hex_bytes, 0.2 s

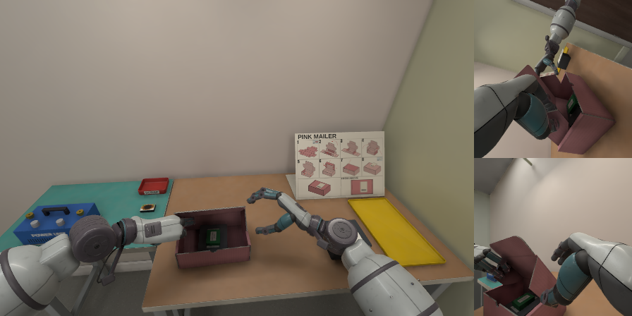R 67 539 501, -87 48 13, -23 -62 75, 78, tips 22 9 153, 30 107 155, 6 107 155. L -174 554 453, 18 73 66, -96 28 -6, 3, tips 20 -39 152, 30 -57 153, 6 -68 152. Base. Head 9 32. Camera 686, 0 53 85, 100 0 0

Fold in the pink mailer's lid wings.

85A8359027E383D86C589800800800800800800800800800800800800800800800FFF800800800800800800800800800800800800800800
